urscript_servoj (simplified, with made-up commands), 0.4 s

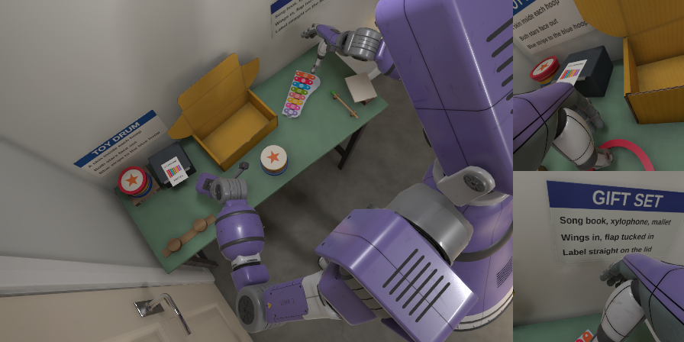R joints 37 39 -26 105 13 -60 80, 563 -231 173, 35 36 -87, 82 -57 9, 96, tips 15 -15 121, 21 109 122, 4 109 124, -12 110 120. L joints 35 39 -36 94 12 -62 66, 494 258 35, 2 -11 -99, -91 -42 3, 32, tips 15 -23 125, 21 -70 125, 5 -71 125, -13 -71 122. Torso joints 481. Base. Camera 141 299 1065, 28 -15 -95, -69 -72 -8
right: servoj([0.6444, 0.6871, -0.4577, 1.8384, 0.2311, -1.0485, 1.3883])
right: rq_move(0)
right: set_thumb([0.015, -0.015, 0.121])
right: set_index([0.021, 0.109, 0.122])
right: set_middle([0.004, 0.109, 0.124])
right: set_ring([-0.012, 0.110, 0.120])
left: servoj([0.6042, 0.6859, -0.6355, 1.6440, 0.2041, -1.0745, 1.1552])
left: rq_move(170)
left: set_thumb([0.015, -0.023, 0.125])
left: set_index([0.021, -0.070, 0.125])
left: set_middle([0.005, -0.071, 0.125])
left: set_ring([-0.013, -0.071, 0.122])
set_torso([0.481])
set_base([0.000, 0.000, 0.0000])

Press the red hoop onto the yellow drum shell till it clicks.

right: set_thumb([0.015, -0.016, 0.121])
right: set_middle([0.004, 0.110, 0.124])
left: servoj([0.5931, 0.6727, -0.6380, 1.6169, 0.1770, -1.0402, 1.1643])
left: rq_move(169)
left: set_thumb([0.015, -0.024, 0.125])
